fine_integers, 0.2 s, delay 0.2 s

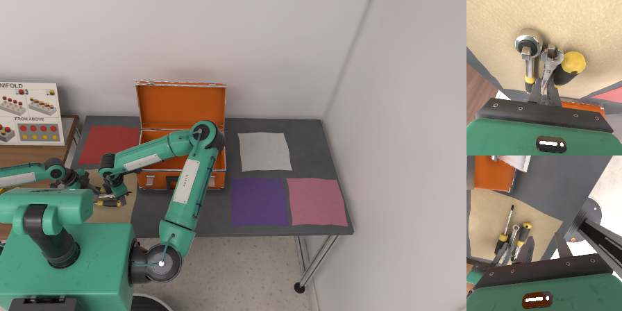R 421 -27 135, 0 0 -100, -82 -57 0, 44. L 504 108 34, -2 -58 -82, 100 -2 -1, 13. Base. Camera -331 -364 1329, 64 -8 -77, -3 -100 8
42146,-2658,13458,-27790,14596,-32,4397,50381,10830,3376,18865,18593,-6087,1292,0,0,0

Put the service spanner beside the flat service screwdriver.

42133,-2638,13456,-27792,14596,-33,4397,50375,10908,3379,18865,18590,-6092,2790,-3,5,2
